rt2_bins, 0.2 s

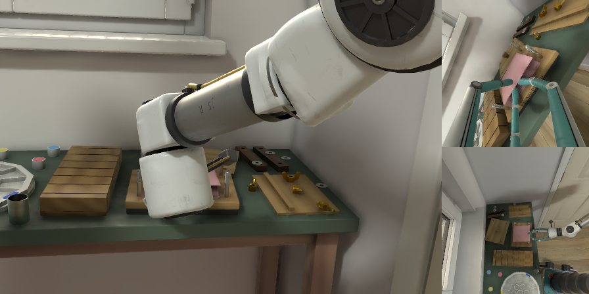R 357 -296 52, 92 9 -37, -37 -4 -93, 13, tips 0 -13 200, 11 6 200, -11 6 200. Base. Camera -451 -380 380, 95 2 -30, 4 -100 5

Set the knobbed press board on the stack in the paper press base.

0 129 128 129 126 143 128 236 128 128 128 127 128 128 128 128 128 128 128 128
